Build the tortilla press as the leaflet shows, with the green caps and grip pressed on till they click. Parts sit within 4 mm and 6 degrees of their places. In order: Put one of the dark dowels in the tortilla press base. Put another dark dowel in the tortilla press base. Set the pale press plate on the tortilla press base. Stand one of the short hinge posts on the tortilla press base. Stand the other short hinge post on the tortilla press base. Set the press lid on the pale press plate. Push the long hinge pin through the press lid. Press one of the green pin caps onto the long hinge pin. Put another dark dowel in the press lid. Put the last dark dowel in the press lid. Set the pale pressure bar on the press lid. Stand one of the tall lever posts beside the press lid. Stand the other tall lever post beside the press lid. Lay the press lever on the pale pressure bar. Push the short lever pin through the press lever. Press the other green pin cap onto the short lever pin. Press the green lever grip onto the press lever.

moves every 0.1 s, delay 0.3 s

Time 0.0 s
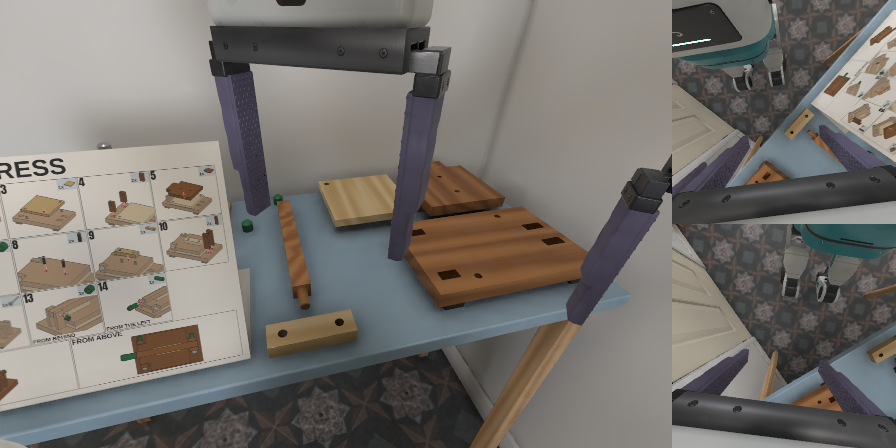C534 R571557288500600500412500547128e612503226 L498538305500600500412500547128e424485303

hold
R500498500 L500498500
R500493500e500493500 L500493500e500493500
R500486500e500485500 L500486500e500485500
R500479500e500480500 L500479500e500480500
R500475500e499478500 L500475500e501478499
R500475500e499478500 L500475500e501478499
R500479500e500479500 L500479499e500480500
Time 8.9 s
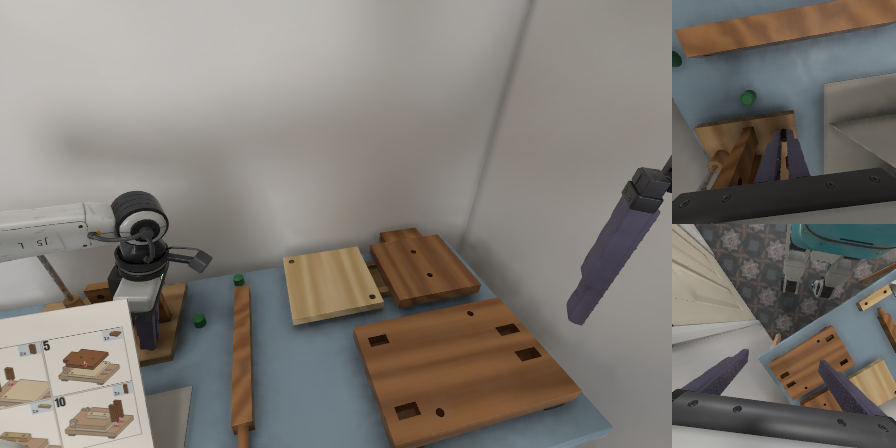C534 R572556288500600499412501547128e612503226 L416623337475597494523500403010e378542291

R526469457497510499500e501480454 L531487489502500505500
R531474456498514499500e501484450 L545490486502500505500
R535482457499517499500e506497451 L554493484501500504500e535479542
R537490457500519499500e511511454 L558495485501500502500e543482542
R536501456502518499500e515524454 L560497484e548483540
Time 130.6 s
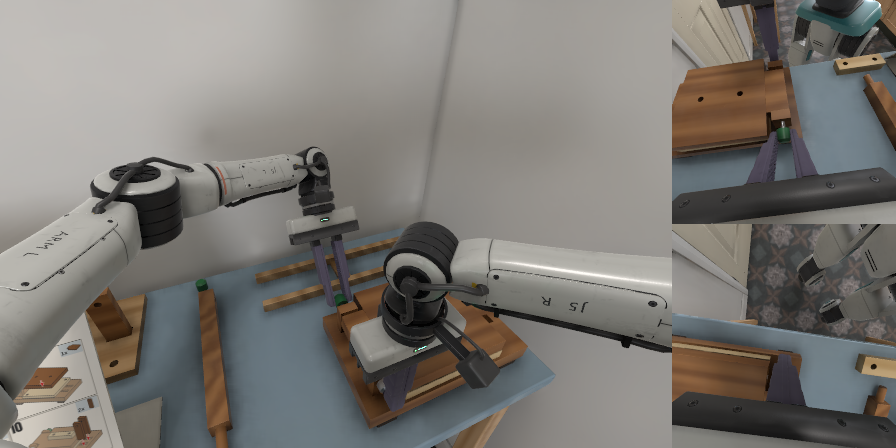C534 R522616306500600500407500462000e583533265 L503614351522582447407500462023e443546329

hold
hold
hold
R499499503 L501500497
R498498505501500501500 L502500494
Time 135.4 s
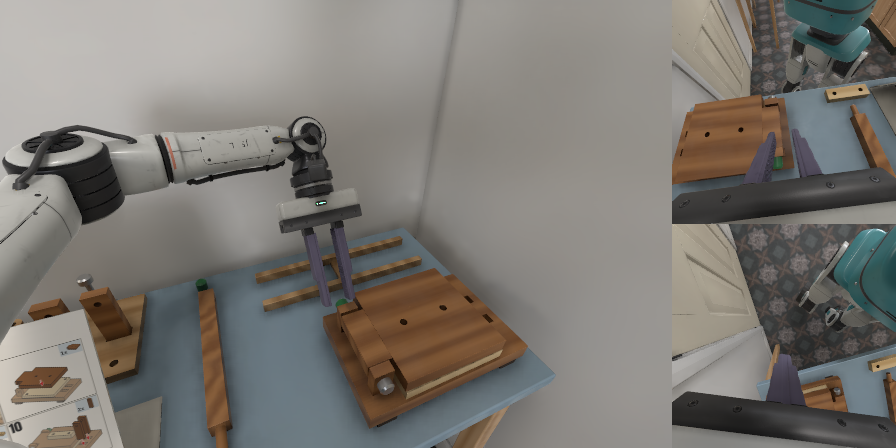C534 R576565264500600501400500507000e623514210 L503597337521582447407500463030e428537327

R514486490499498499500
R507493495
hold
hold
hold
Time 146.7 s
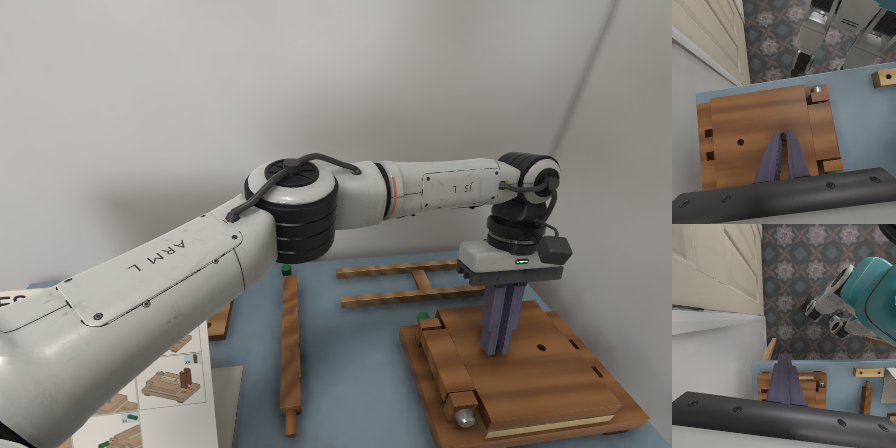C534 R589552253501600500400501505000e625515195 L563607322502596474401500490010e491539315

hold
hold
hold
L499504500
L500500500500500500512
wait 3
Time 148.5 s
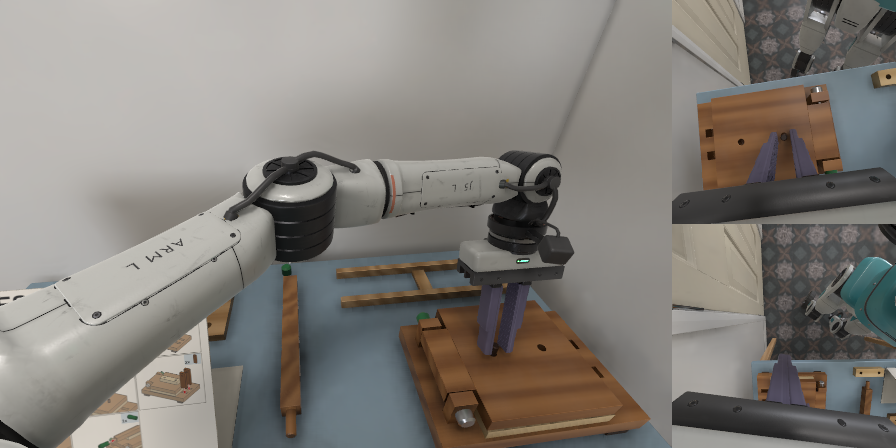C534 R589552253501600500400501505000e625515195 L563606321503597474401500490022e490539315

hold
hold
L500501500500500500478
hold
hold
L500500500
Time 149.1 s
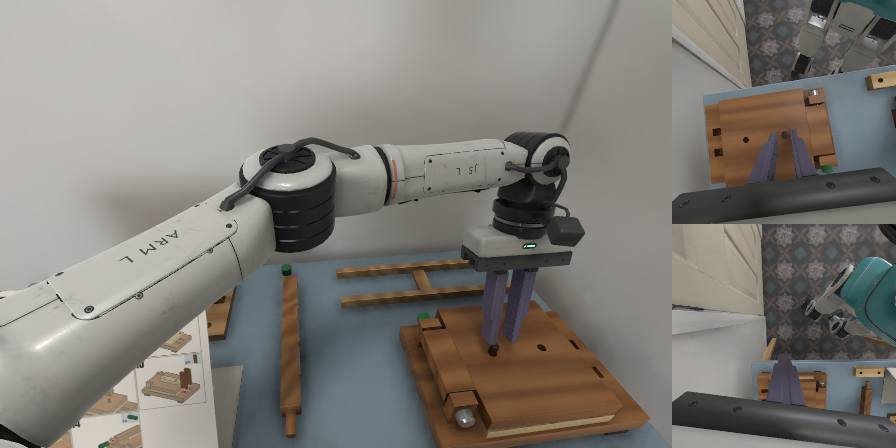C534 R589552253501600500400501505000e625515195 L563601321503597474401500490022e490535314

hold
hold
L500503500
L500507500
L500508500
L500507500
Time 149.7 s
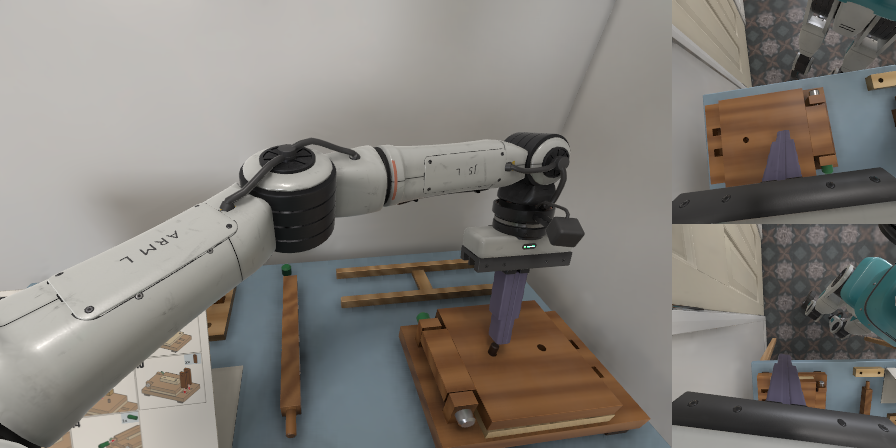C534 R589552253501600500400501505000e625515195 L563601321503597474401500490000e490536315

L499506500
L499506500500500501500
L500507500
L500509500
L499512500
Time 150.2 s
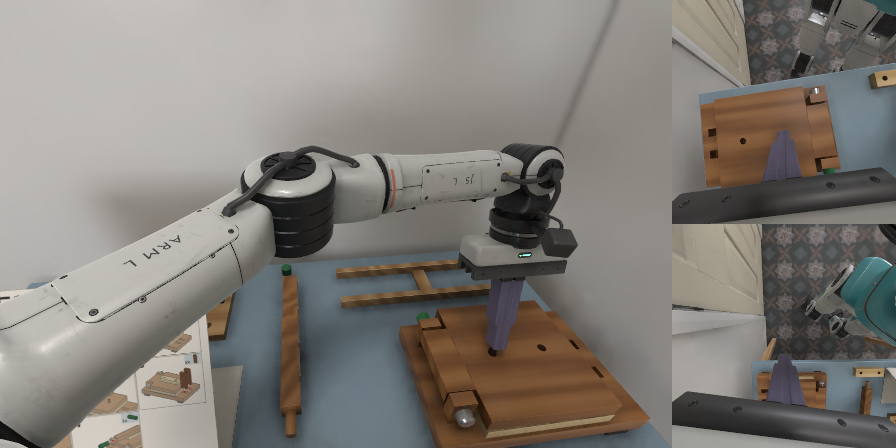C534 R589552253501600500400501505000e625515195 L563604322503597474401500490000e490537315

L499515499
L499517499
L499520499
L499522499
L499524499
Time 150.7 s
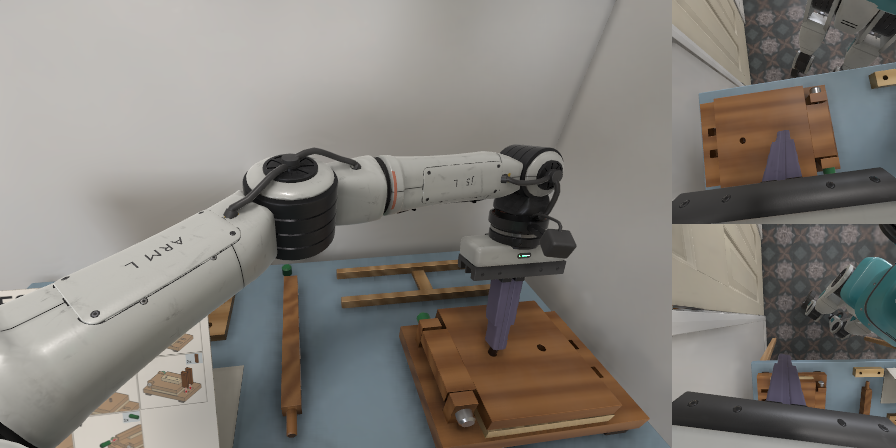C534 R589552253501600500400501505000e625515195 L563605322503597475401500490000e491538315

L499525499
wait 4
L500512499
L501501499500500501500
L501495499
L499489499500500500530
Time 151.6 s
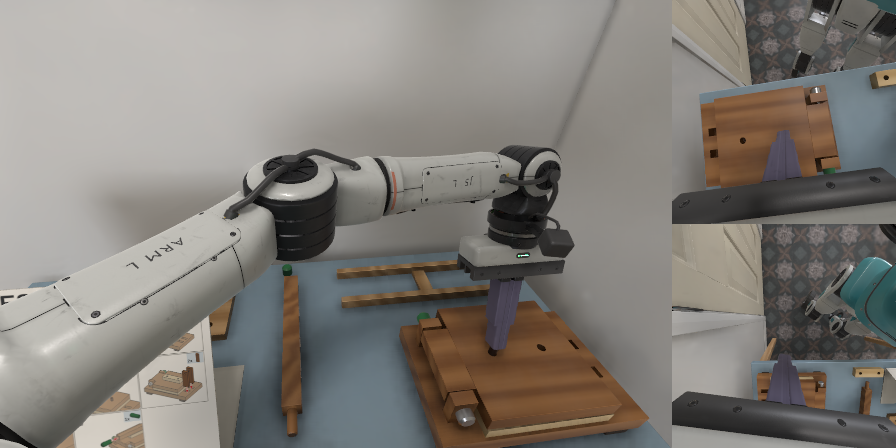C534 R589552254501600500400501505000e626515195 L564605323503597474401501489000e491538315

L492485501499500500500
L482486504498501500500e481488511
L465489506497501500500e462491521
L450492506e445493526
L442495506498500500500
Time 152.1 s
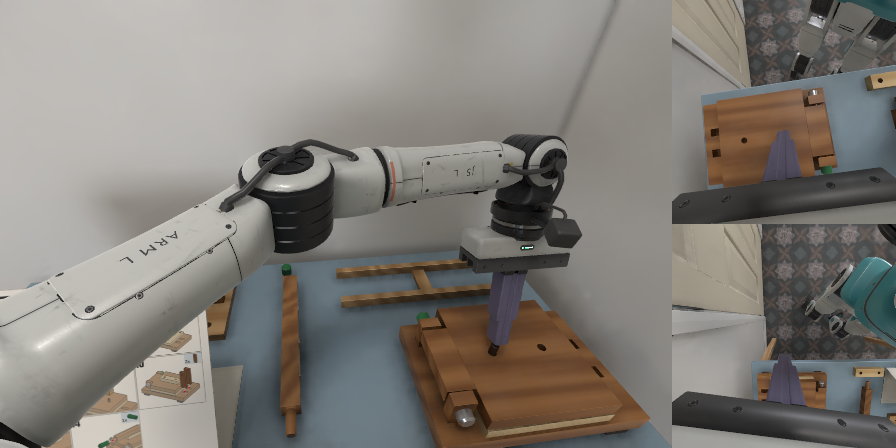C534 R589552253500600500400500505000e625515195 L562601322502596474401499490000e489536316

L440497506
L440499506
L439500505498501501500
L439500505
L439501506
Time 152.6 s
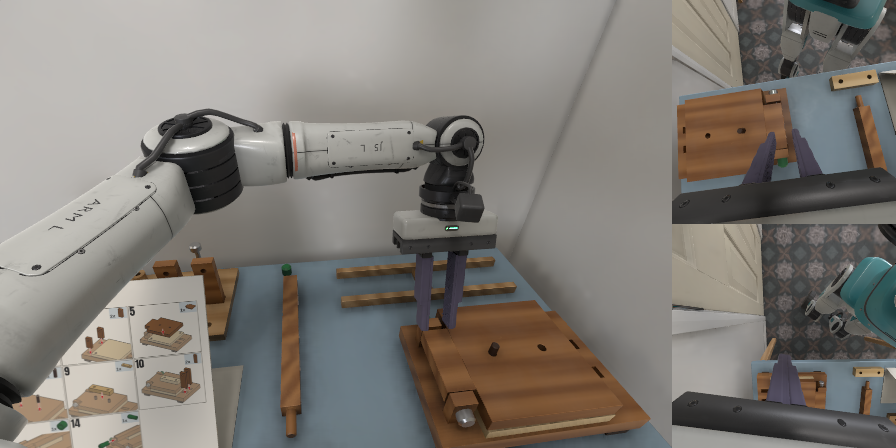C534 R589552253500600500400500505000e625515195 L536597325503596471400500490030e461532327

L439501507e444501492
L439502507e447499488
L440502506
L440503506499500501500
L440503506
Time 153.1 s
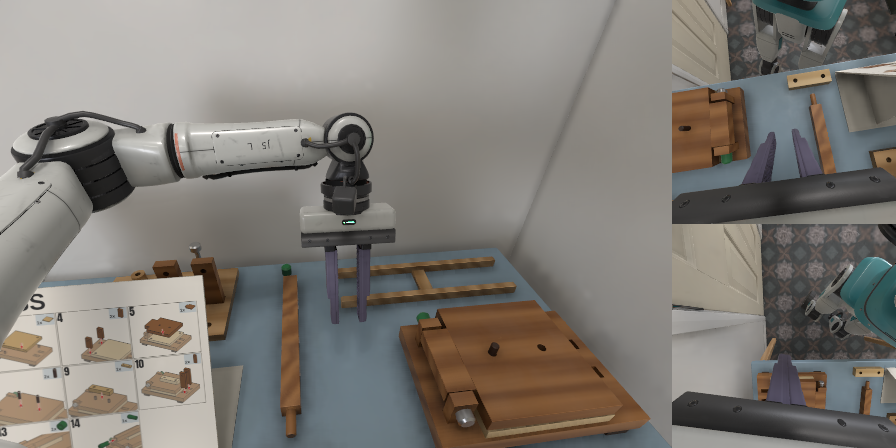C534 R589552253500600500400500505000e625515195 L503597328502595470400500491030e429533327

L440504506
L440504506
L440505506
L440505507
L440505507
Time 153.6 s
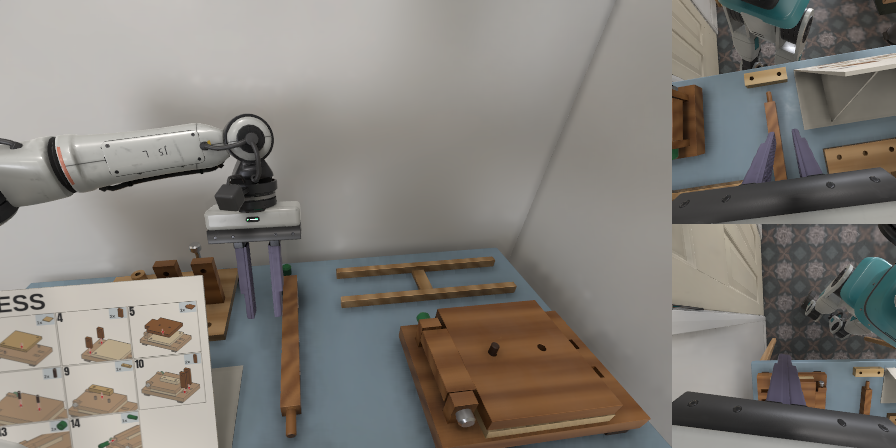C534 R589552253500600500400500505000e625515195 L470598332502595469400500491030e403535316

L440506507
L441507506501500501500
L441508506
L441509507
L441510507501500500500
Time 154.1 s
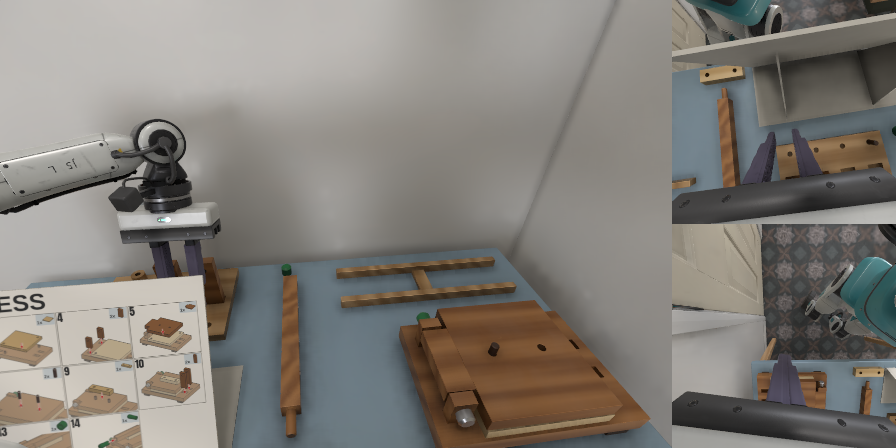C534 R589552253500600500400500505000e625515195 L437601336502595469400500491030e385539301

L441512507
L443515508502499501500
L447518508502499501500
L461520506503500501500
L476520504503500501500
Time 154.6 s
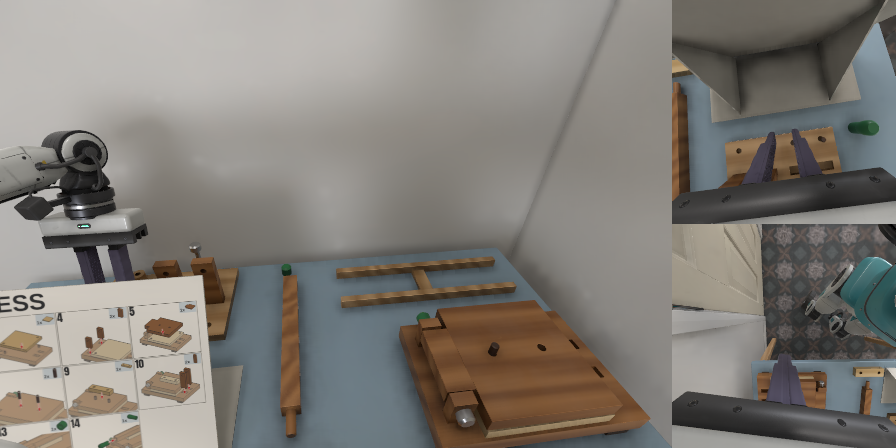C534 R589552253500600500400500505000e625515195 L404606340503595470400500490030e377540289

L489514503
L496506502
L499502501
hold
hold
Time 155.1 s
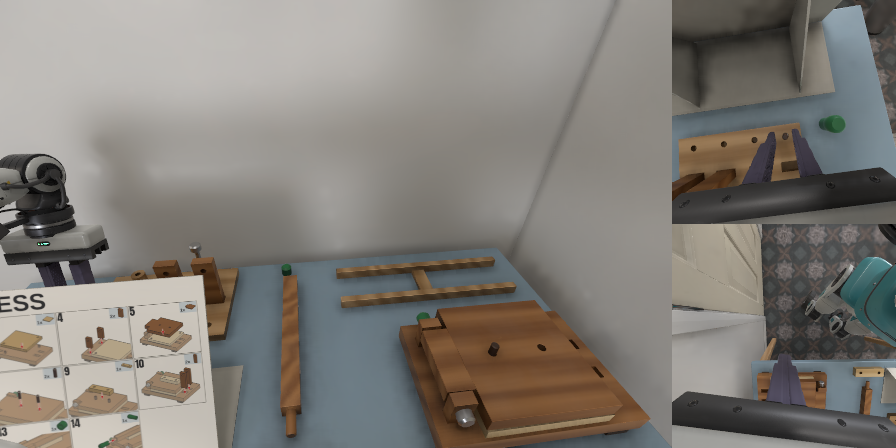C534 R589552253500600500400500505000e625515195 L386616342503596474401500489030e376540286

hold
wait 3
L500507500
L500513501
L500515501501500500500
L501512501
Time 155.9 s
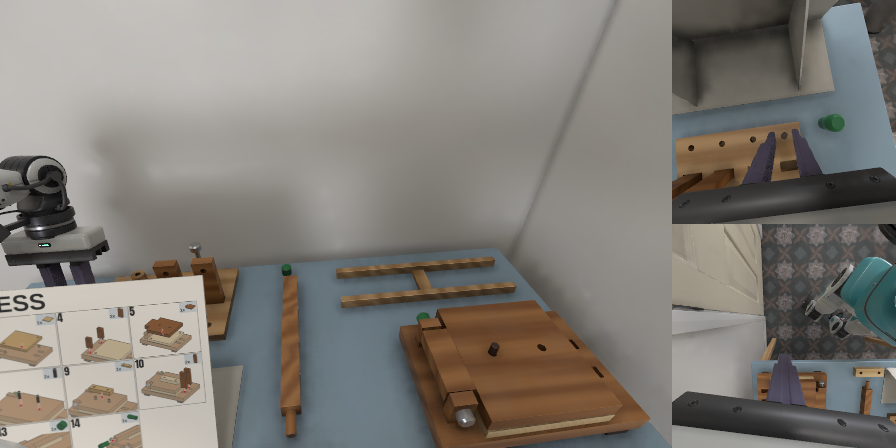C534 R589552253501600500400501505000e625515195 L386616343502596474401500489030e376540286

L501508500
L500504500
hold
hold
L500500500500500500470
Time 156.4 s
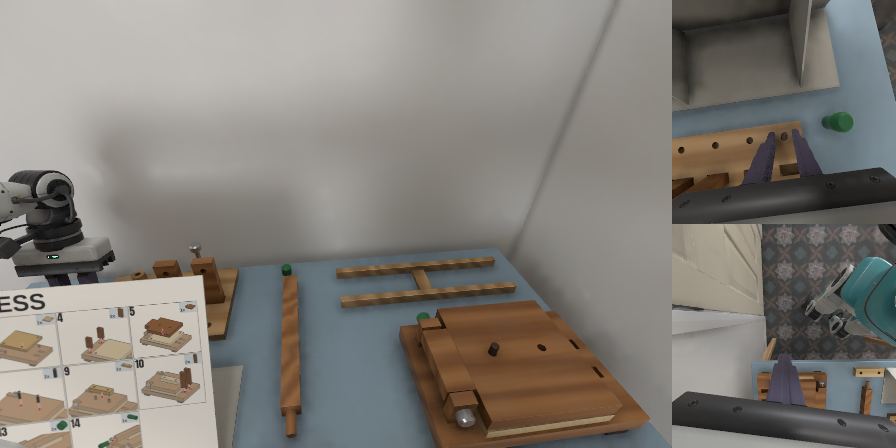C534 R589552253501600500400501505000e625515195 L386622343502597475401500489030e376540287

hold
hold
hold
hold
hold
hold
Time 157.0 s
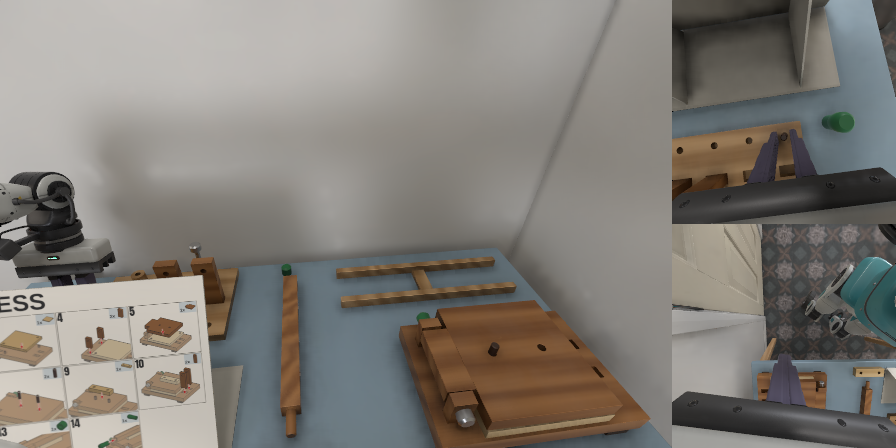C534 R589552253501600500400501505000e625515195 L386623343502597475401500489012e376541287

hold
L500490500
L503480500
L515475501501499501500
L528474501502499503500
L542475501502498504500
L553479500503495503500
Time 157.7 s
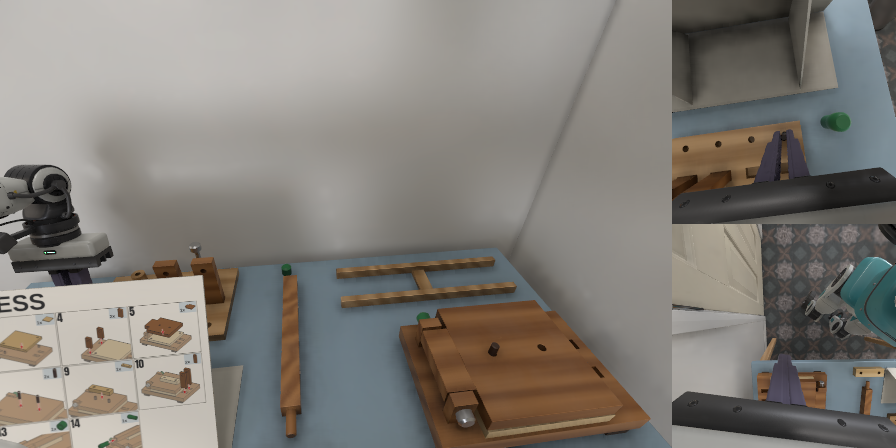C534 R589552253501600500400501505000e625515195 L386619343503597475401500489010e376540286

L558484499503492502500
L559487498502489502500
L560489498502488501500
L561490498503488500500
L561491497503488500500
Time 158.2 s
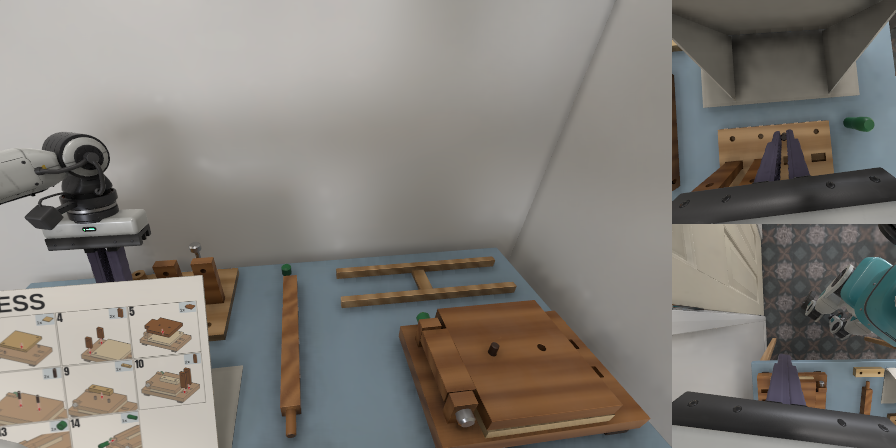C534 R589552253501600500400501505000e625515195 L410606343498598481402494481010e377540289

Re500500500 L561492497502488500500e521496527
L561494497502488499500
L561494496502488499500
L561495495501488499500
L561494495501488499500
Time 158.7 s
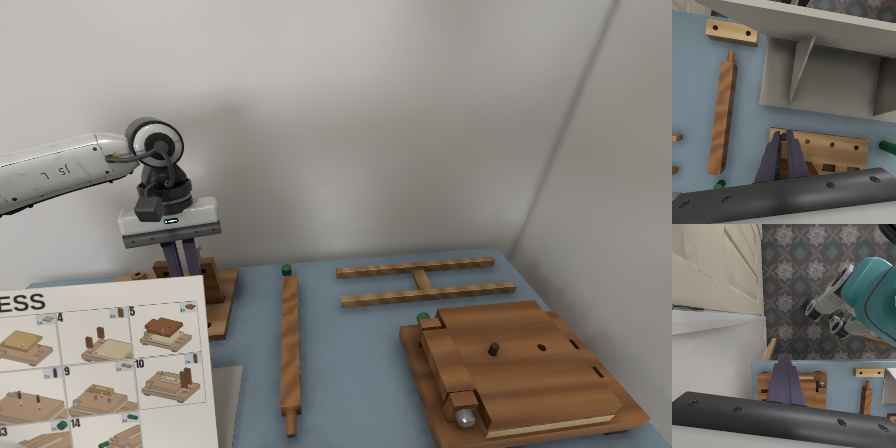C534 R589552253501600500400501505000e625515195 L443601341499599485409493460010e387539303

L561495495502488498500
L561495495502489498500e539493523
L561495495501489498500
L561495495501488498500
L561496494501489498500
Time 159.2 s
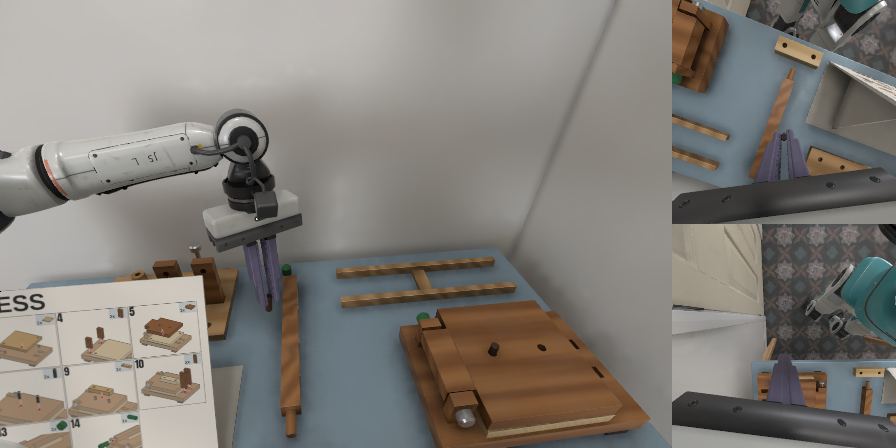C534 R589552253501600500400501505000e625515195 L476598339503599489420496441010e405538318

L561497494501489497500
L561497494501489497500
L561497494500489497500
L561497494500489497500
L561498493500490497500
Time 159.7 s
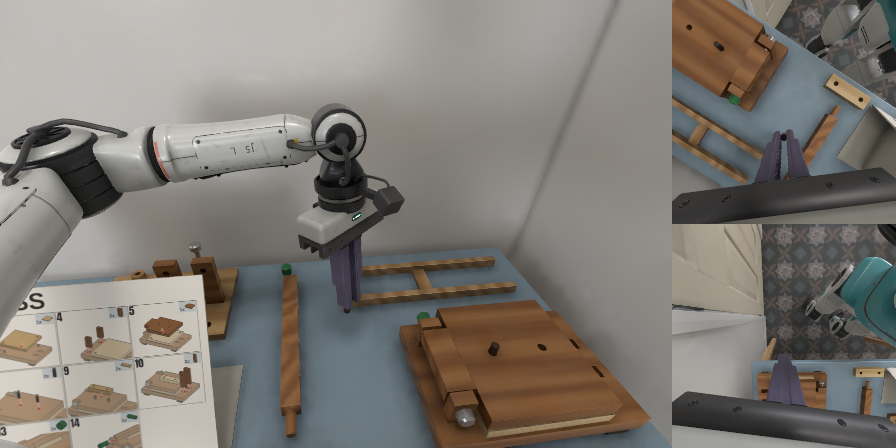C534 R589552253501600500400501505000e625515195 L510595335508599491434499425010e431535328

L561499493500490497500
L561500493500490496500
L562501493500491496500
L561503492499493496500
L560506492499496496500
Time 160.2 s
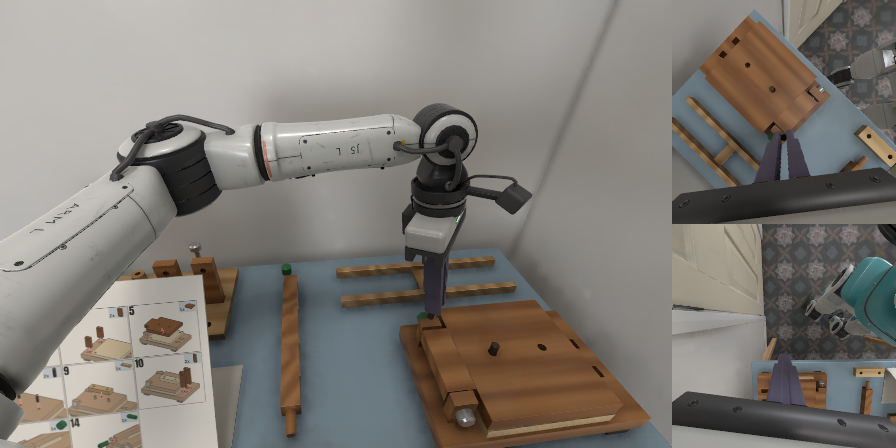C534 R589552253501600500400501505000e625515195 L544594331513599492450500413010e460534327

L556509492499498495500
L542512494499500496500
L527512497499500496500
L514509500499500497500
L506504501
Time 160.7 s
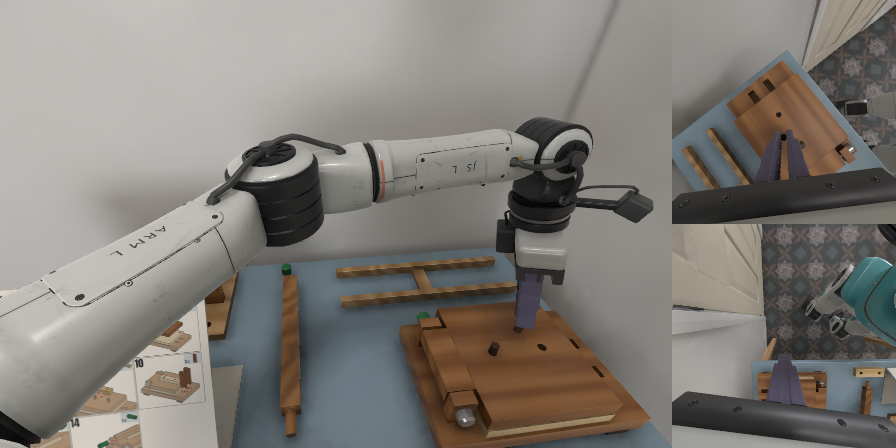C534 R589552253501600500400501505000e625515195 L576596326520598491460500408010e489536315

hold
hold
hold
hold
hold
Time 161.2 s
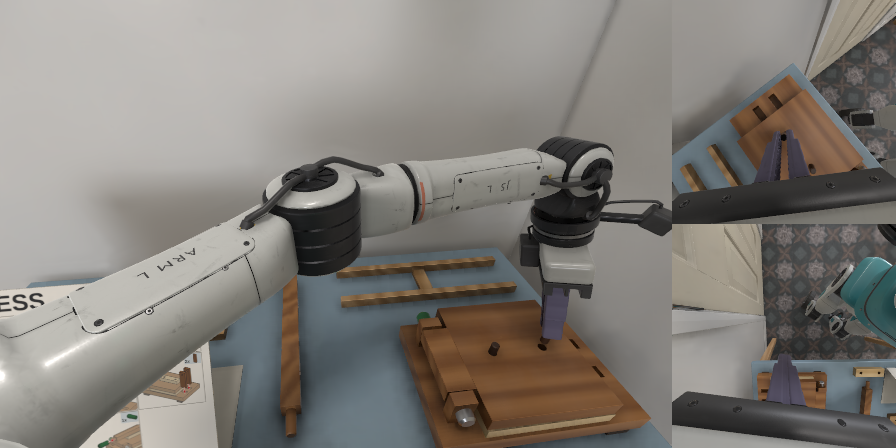C534 R589552253501600500400501505000e625515195 L584600324524597490460500408010e496539310

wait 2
L500501498500501500500
L500502497
L500504497
L500507499
L500509500
L500509500
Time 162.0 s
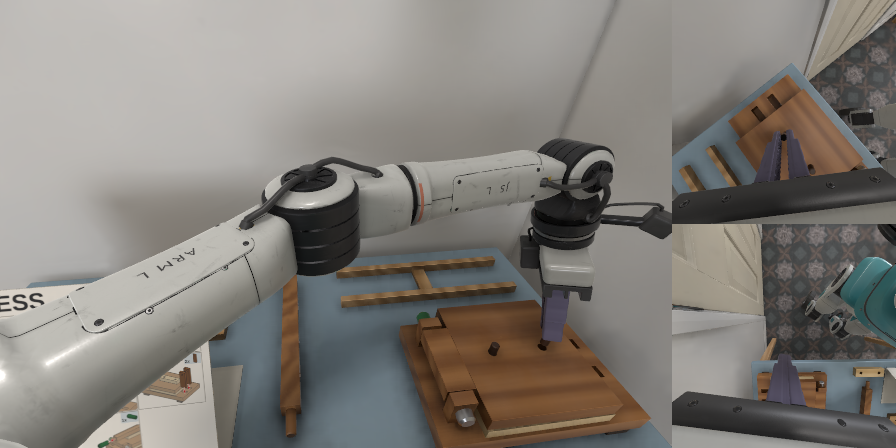C534 R589552253501600500400500505000e625515195 L584601324524597490459500409010e496539310

L500508500
L499509500500500501500
L499509500
L500509499
L499509500
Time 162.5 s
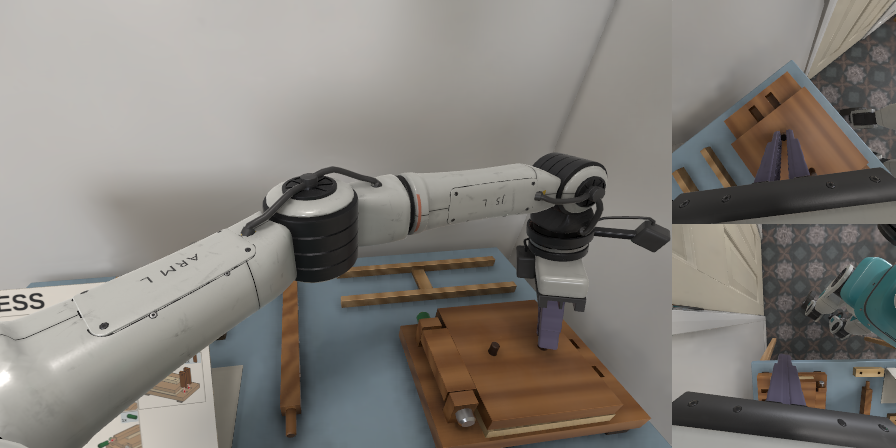C534 R589552253501600500400501505000e625515195 L584605324524597490459500409010e496541310

L499512500
L499513500
hold
hold
hold
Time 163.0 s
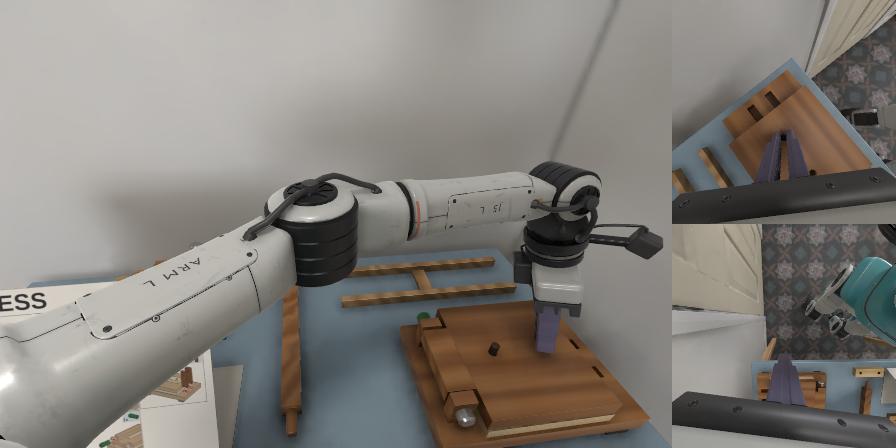C534 R589552253501600500400501505000e625515195 L584608324524596490459500409011e496543311

hold
L500505500500500501500
L500501500500500500512
hold
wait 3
L500499500
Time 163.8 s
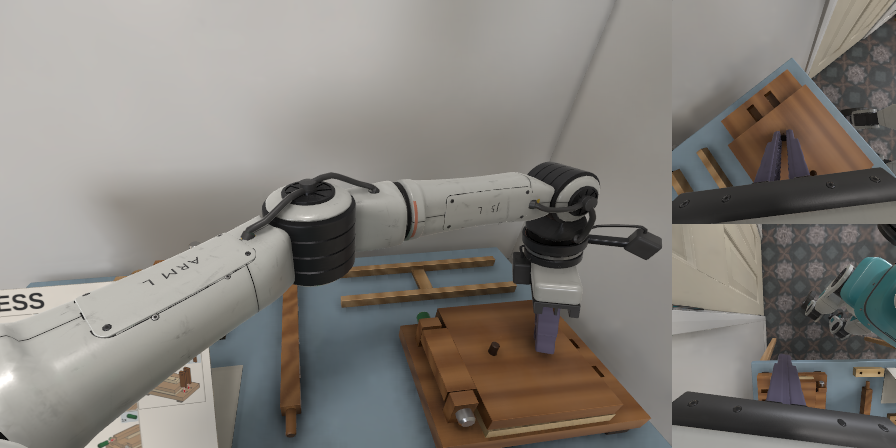C534 R589552253500600500400500505000e625515195 L584608324524596489459500409010e495543311

hold
hold
hold
L501493500
L501486500
L500483500
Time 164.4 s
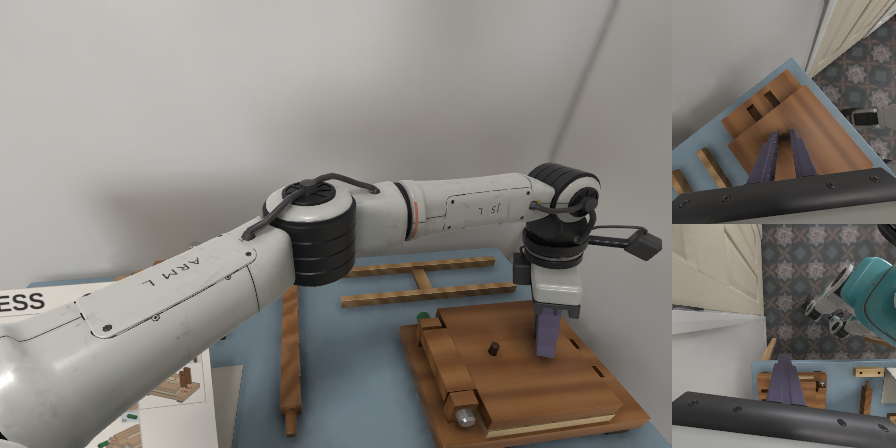C534 R589552253501600500400501505000e625515195 L584608324524596490459500409022e495543311

L499485500
L500490500
hold
hold
hold
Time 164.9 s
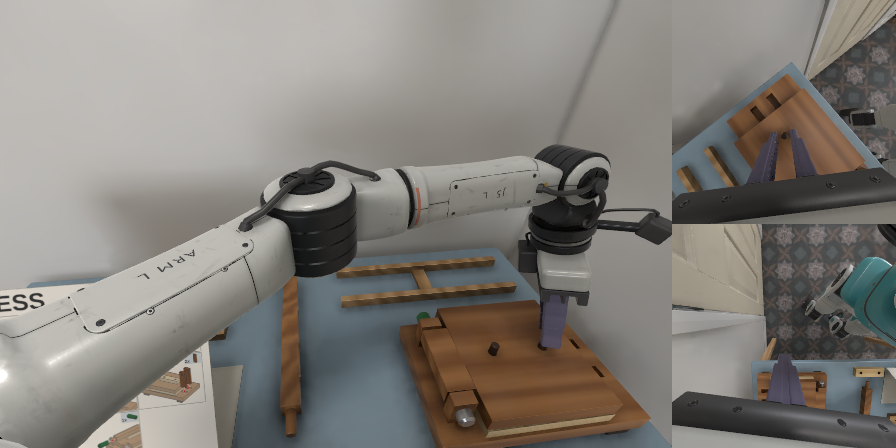C534 R589552253501600500400501505000e625515195 L584602324524596490459500409022e495540311

L500501500500500500478
hold
hold
hold
hold
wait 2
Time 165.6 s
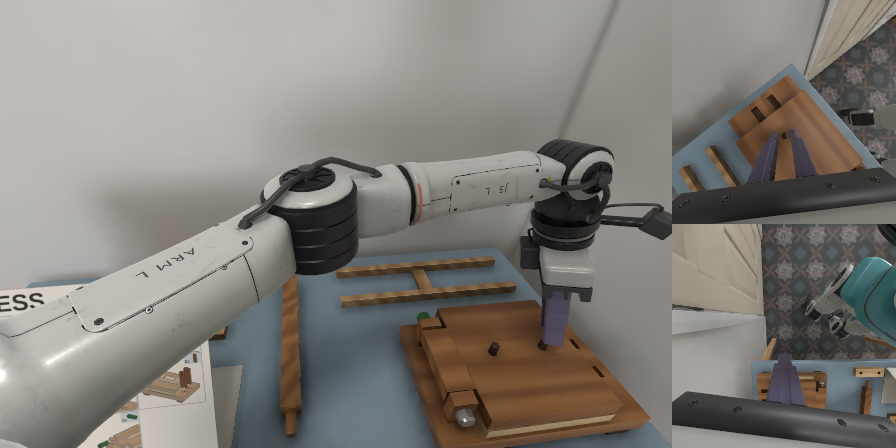C534 R589552253501600500400501505000e625515195 L584601324524596490459500409016e496539311

hold
L500503500
L499506500
L499508500500500501500
L499507501
L500507500
L499506500
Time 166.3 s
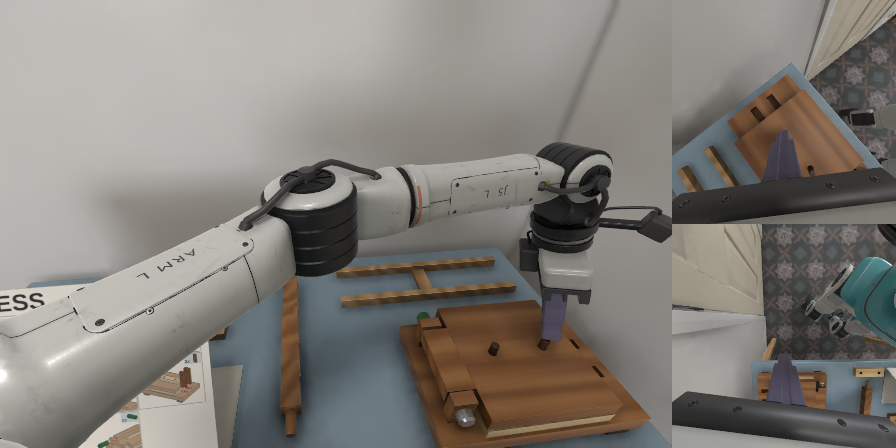C534 R589552253501600500400501505000e625515195 L584602324524596489459500409000e495540311

L499507500500500501500
L499510500
L499512500
L499515500
L499518500
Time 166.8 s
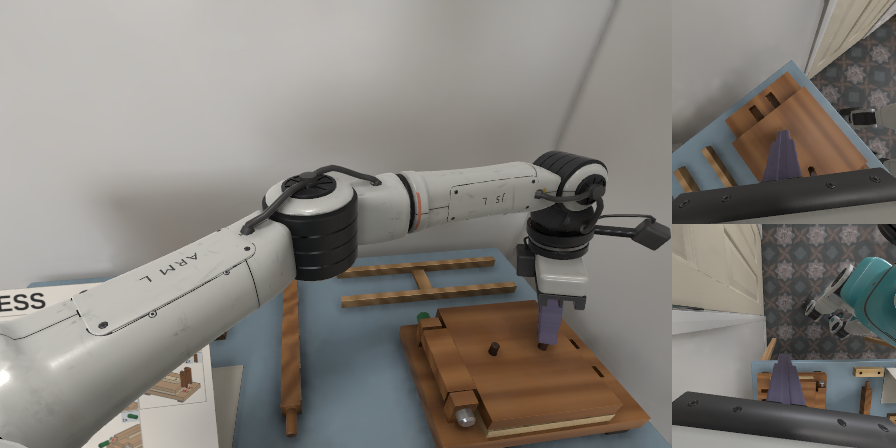C534 R589552253501600500400501505000e625515195 L584604324524597490459500409000e496541310

L499520500
L498523500
L498525500
hold
hold
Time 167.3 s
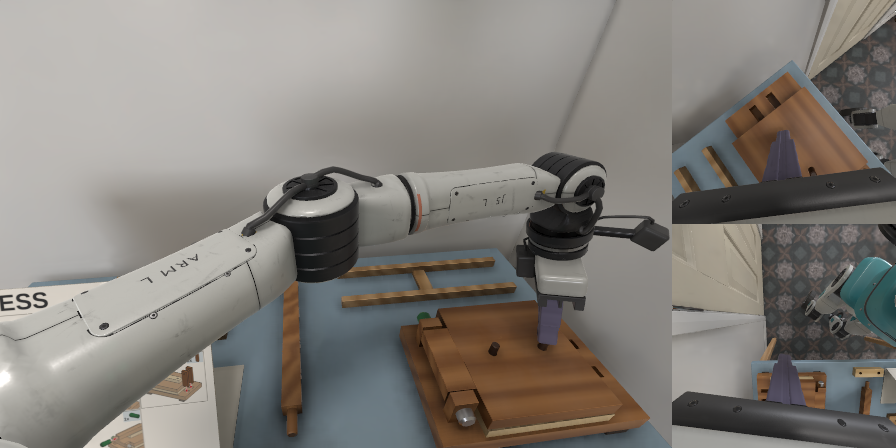C534 R589552254501600500400501505000e626515195 L585604324524596490459501409000e496541311

hold
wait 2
R488511508500502502540 L500513500499500502500
R472521513501504503540 L500501500
R459529515501508504540 L501494500
R451532515501512505540e497494523 L500486499501500500500
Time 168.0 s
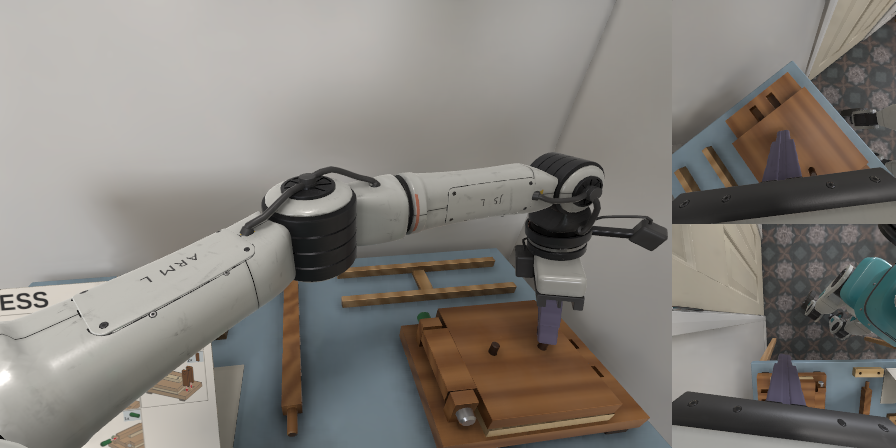C534 R589552254500600501400500506000e626515196 L585604325525596490459501409000e496541312

R448535514501515505540e494493529 L496468497506500497500
R448536515500518505522e492494534 L489453498511499496500
R448536515499519505500e489495540 L482447498513499496500
R448535514499520505500e484496544 L475448497513499496500
R448536514499521504500e479497547 L468452498512499497500
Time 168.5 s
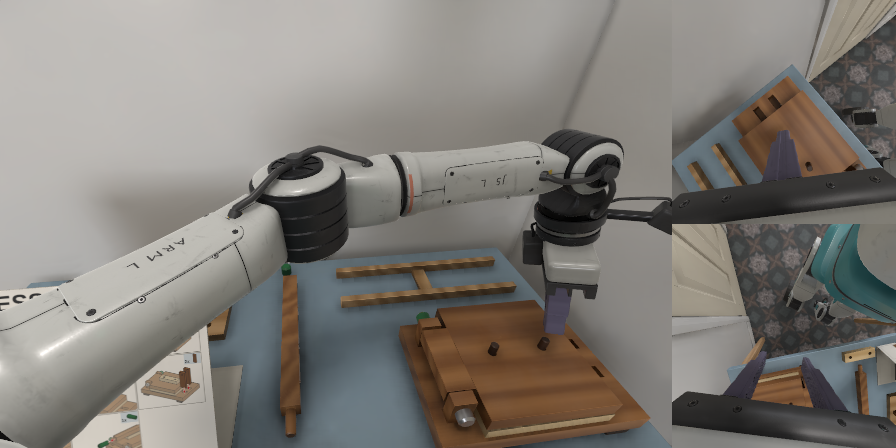C534 R564569261494600502404493526066e623513207 L583594323526596495459506409000e493537313

R448536515498522504500e474499549 L461456499512499497500e460468510
R448535516497522504500e469500550 L455461500511499498500
R448534516497522503500 L451467501510499499500
R448535516497523502500 L448472502509498500500
R449535517497524502500 L445476503507498501500
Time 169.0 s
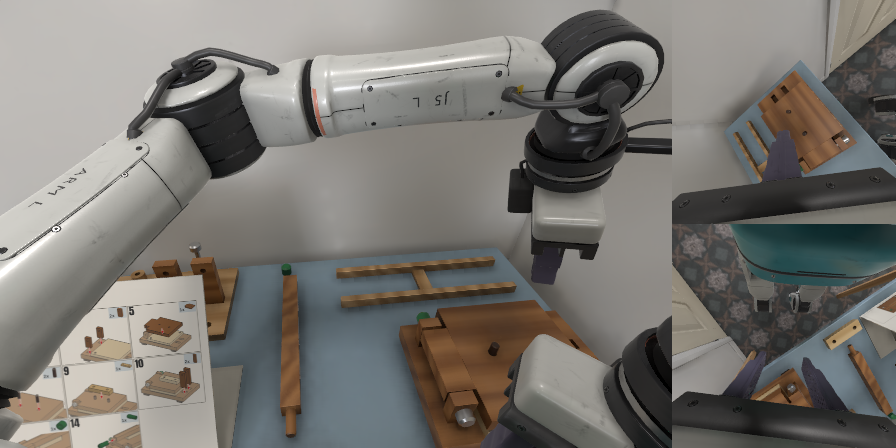C534 R536589269488599502422489561066e613511232 L566568322533592520463532413000e473519321

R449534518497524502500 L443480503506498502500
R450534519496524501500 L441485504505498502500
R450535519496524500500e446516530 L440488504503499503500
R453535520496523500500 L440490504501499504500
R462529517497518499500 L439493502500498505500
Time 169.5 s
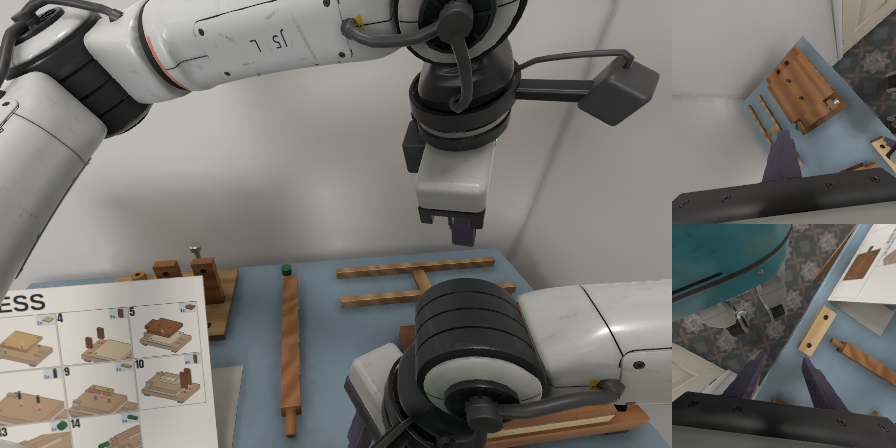C534 R508607278486599500455493589066e589515258 L537554324533588535467546417000e447510323

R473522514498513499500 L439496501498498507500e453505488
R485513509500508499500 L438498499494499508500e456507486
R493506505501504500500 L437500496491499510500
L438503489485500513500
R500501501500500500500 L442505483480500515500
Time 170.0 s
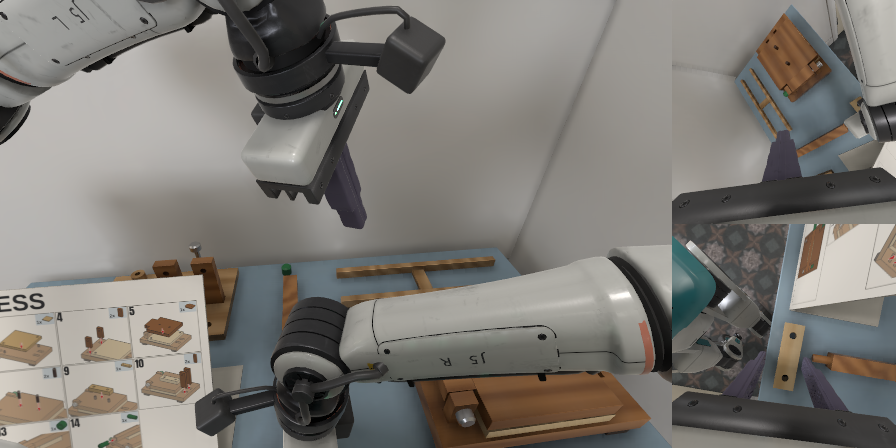C534 R488622286488599498487501599066e564525270 L504550326526589537466544417000e420512319

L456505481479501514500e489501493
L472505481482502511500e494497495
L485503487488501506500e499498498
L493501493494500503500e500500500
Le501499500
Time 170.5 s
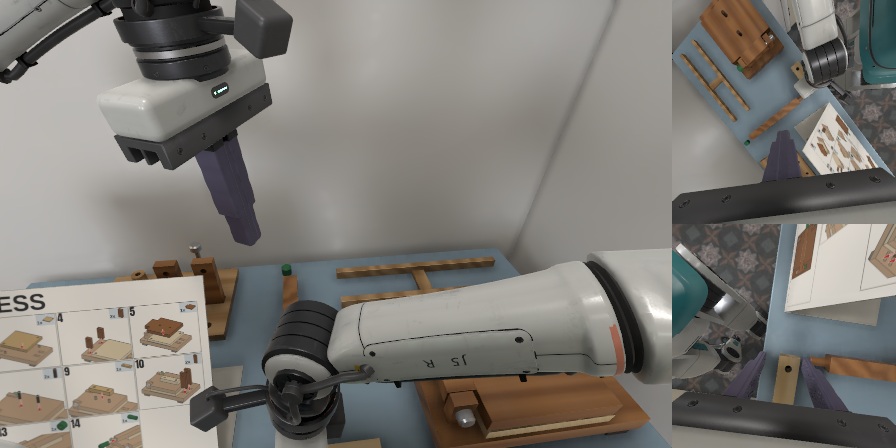C534 R487623287488599498489500599066e562526270 L475552319505600508459510409000e404517313

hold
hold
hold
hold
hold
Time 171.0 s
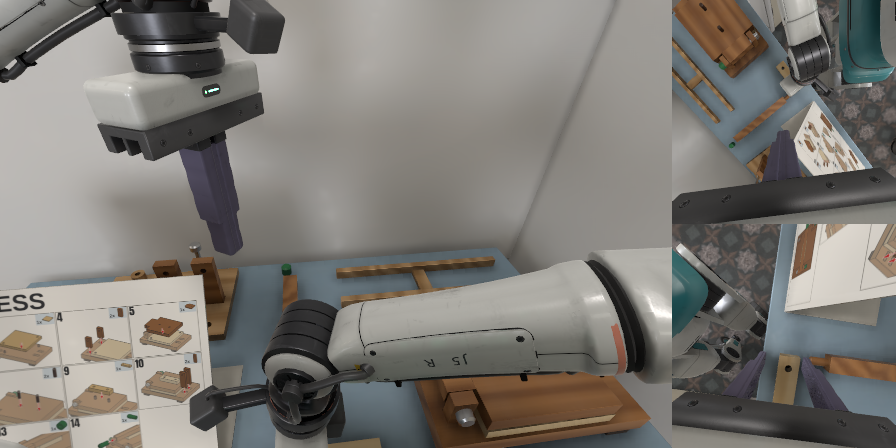C534 R487623287488599498489500599066e562526270 L472552316501600500459501409000e403516313

hold
R505495500498500499500
R512491502496500496500
R522493506498500493500
R529499509500500492500
R526505509502500494500
R518509507504501496500
R509507504504500498500
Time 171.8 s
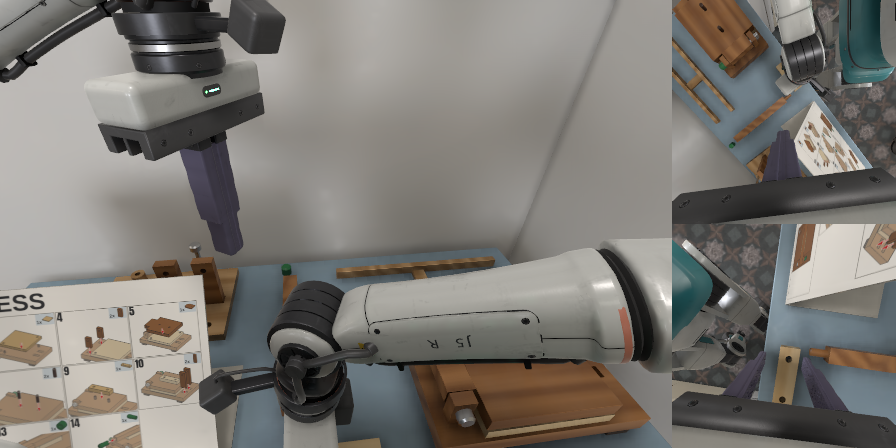C534 R492621288493600495489504599066e563525270 L472552316501600500459501409000e404516313

R505504502
hold
hold
hold
hold
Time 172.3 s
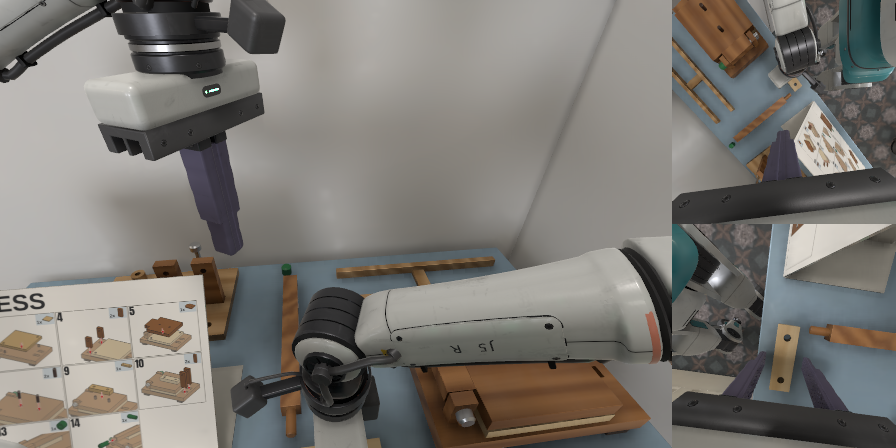C534 R501624291500600500489500599066e565523269 L472552316501600500459501409000e404516313

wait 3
R500506499
R500512499
R500514500
R500512500
R499508500
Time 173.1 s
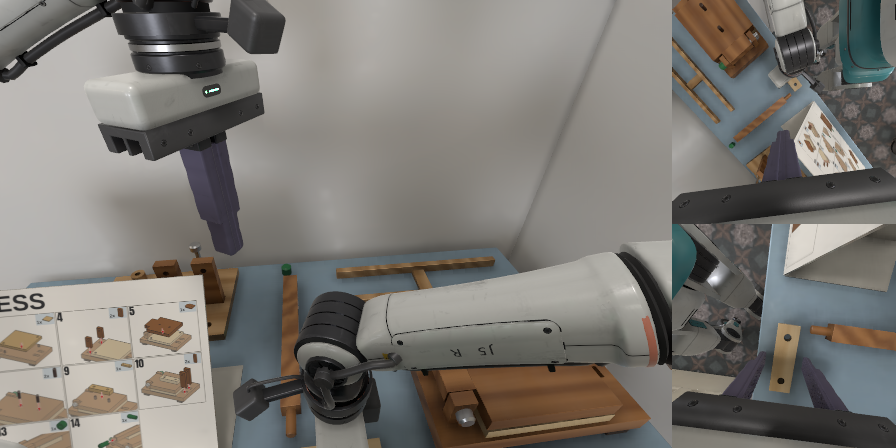C534 R501625291500600500489500599066e565524270 L472552316501600500459501409000e404516313

R500504500
hold
hold
R500500500500501500460
R500500500500501500460
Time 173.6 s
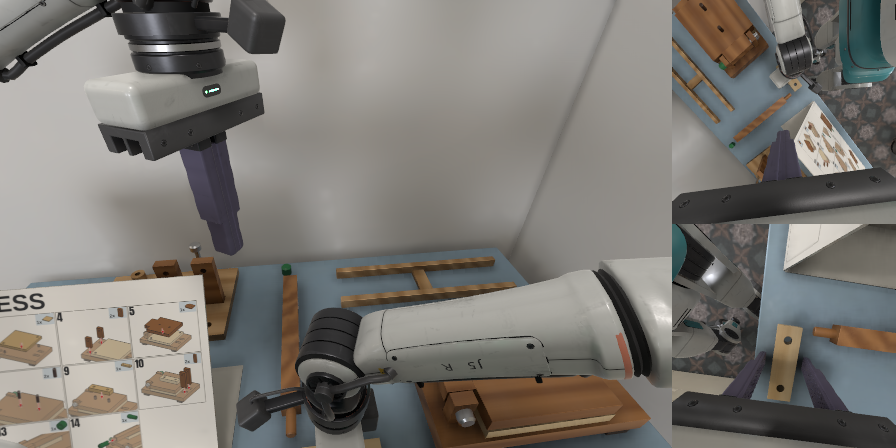C534 R501630291500600500489500599066e564527270 L472552316501600500459501409000e404516313

R500500500500500500460
hold
R500500500500500500460
R500500500500500500461
hold
hold
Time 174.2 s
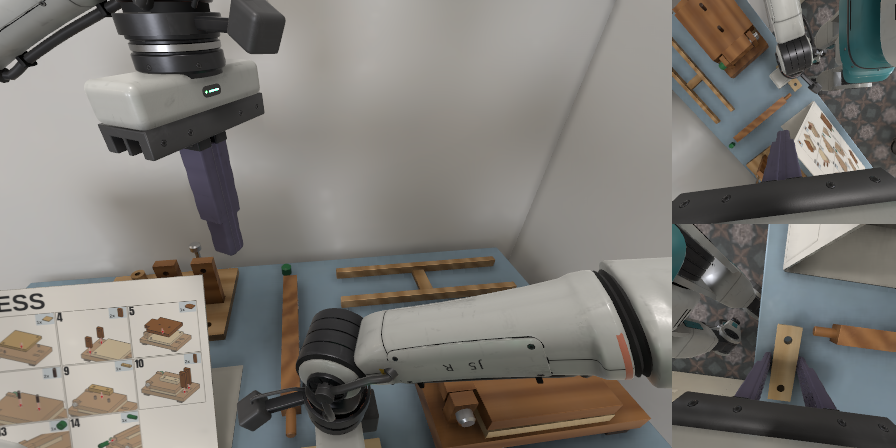C534 R501630291500600500490500599040e564527270 L472552316501600500459501409000e404516313

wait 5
R500490500
R501479500
R507467502
R515459504
R527457509
R537461514
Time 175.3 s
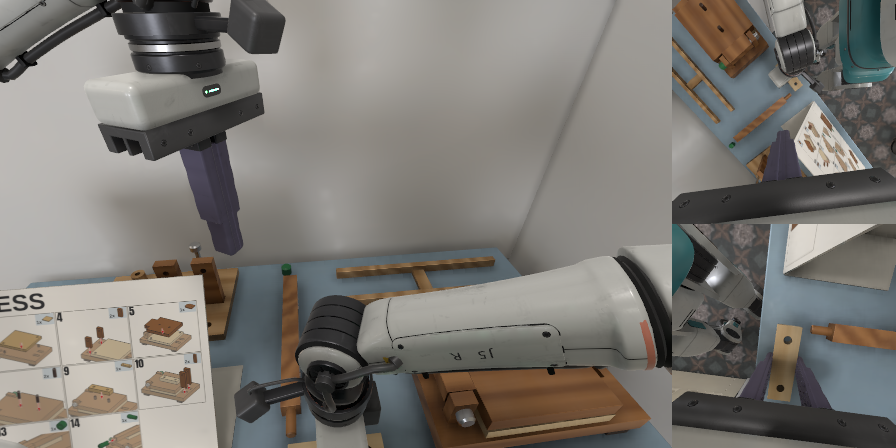C534 R501624291500600500490500599039e565525270 L472552316501600500459501409000e404516313

R544468518e532484483
R548474520
R550479521500500499500
R551483522
R552487523
